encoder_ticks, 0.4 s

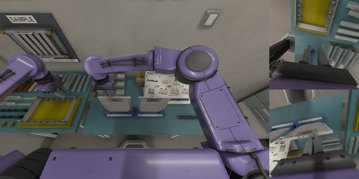R joints 116 -11 73 77 -32 -91 107, 405 154 1005, 0 0 -100, 0 100 0, 8. L joints 127 91 63 117 -43 -124 -20, 402 414 1011, 0 0 -100, 100 0 0, 26. Torso joints 746. Base. Head 0 55. Camera 122 0 1451, 57 0 -82, 0 -100 0
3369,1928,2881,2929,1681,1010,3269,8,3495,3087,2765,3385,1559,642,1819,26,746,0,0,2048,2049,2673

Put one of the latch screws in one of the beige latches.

3367,1927,2878,2928,1678,1015,3267,0,3495,3087,2765,3384,1559,642,1818,26,746,0,0,2048,2048,2673
